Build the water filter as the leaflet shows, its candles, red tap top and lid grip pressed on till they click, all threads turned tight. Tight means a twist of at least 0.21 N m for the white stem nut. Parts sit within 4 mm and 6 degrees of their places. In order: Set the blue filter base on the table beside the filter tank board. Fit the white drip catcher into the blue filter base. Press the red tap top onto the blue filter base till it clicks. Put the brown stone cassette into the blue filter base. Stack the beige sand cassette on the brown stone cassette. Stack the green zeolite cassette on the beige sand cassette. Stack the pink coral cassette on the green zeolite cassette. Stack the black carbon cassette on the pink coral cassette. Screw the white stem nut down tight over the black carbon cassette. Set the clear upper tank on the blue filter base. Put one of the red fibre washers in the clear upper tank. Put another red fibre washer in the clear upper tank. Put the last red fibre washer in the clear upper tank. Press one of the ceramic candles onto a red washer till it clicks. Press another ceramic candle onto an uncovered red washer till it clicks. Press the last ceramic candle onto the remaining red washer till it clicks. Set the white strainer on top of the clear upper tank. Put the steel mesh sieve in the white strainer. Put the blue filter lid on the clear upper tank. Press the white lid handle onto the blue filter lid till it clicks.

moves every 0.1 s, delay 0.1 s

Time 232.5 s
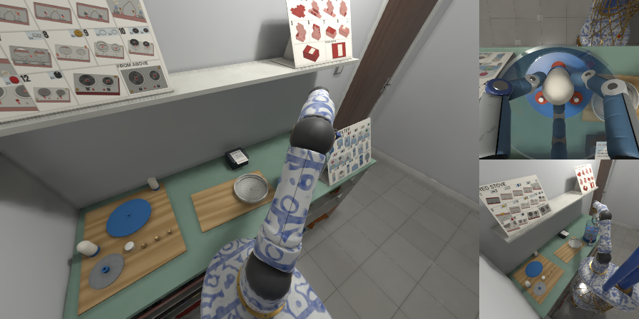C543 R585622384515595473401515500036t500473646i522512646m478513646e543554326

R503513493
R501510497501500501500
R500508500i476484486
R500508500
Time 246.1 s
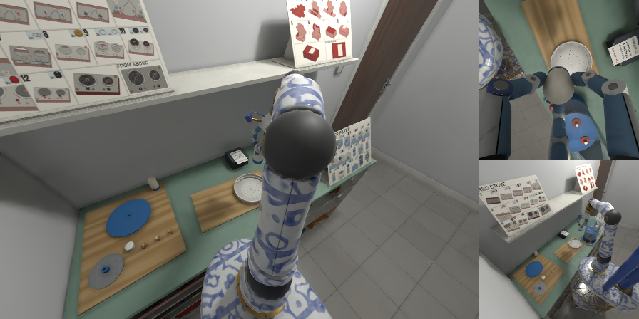C543 R526599375469595498543516589036t500473646i522513646m477513646e522536298

R548484518500502500500
R547485518500502500500
R547486518501502499500
R548489519501503499500
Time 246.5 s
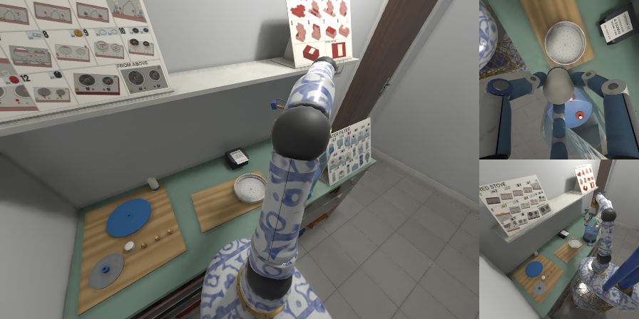C543 R547592383469595499545515588036t500473646i522513646m477513646e529542312

R548497519500503500500
R545509518500502500500
R534526513
R522542509501501500500
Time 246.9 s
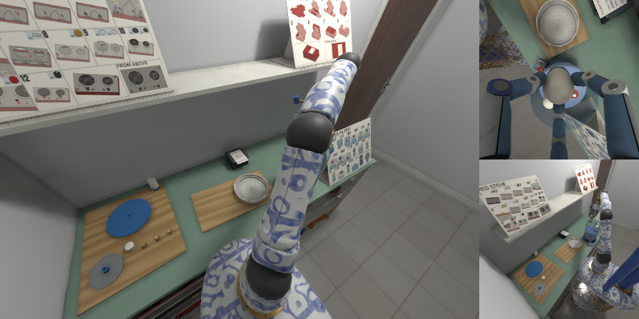C543 R565594390469595500548516586036t500473646i522513646m477513646e538550323

R513549506
R509548504
R506539503500501499500
R504527502
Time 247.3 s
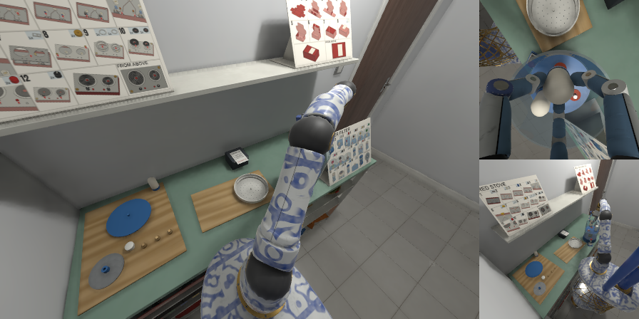C543 R571617392469595500549516586036t500473646i522513646m477513646e542554327

R502514500
hold
R500500500500500500500
hold
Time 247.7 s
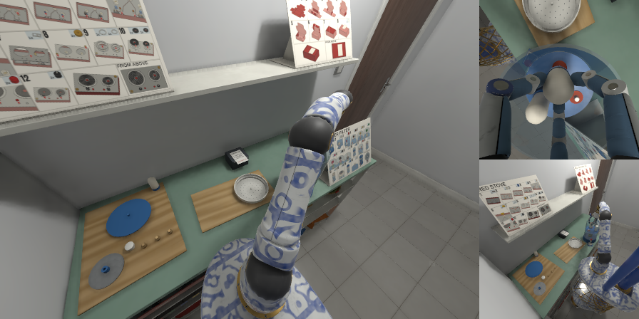C543 R572621392469595500549515586036t500473646i522513646m477513646e542555328

R499501500t500516493i483489492m519486490
R494507501t500521490i478485487m524483485
R490514502t500522490i477485487m525482485
R492514502m525482484
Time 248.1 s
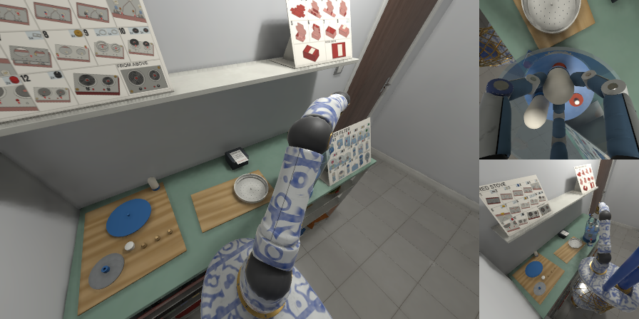C543 R570623393469595500549516586035t500474646i522512646m477513646e541555328

R497510501i477485487
R500508500
R500508500
R500508500
